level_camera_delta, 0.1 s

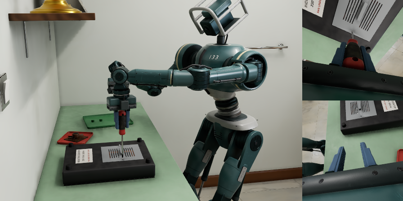R -159 428 1735, 20 65 -74, -97 -1 -26, 36. L -122 445 1331, -1 100 0, 93 1 37, 31. Base. Camera 659, 0 25 97, 100 1 0

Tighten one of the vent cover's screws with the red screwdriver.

R500500500 L499500500500439500469 B500500500
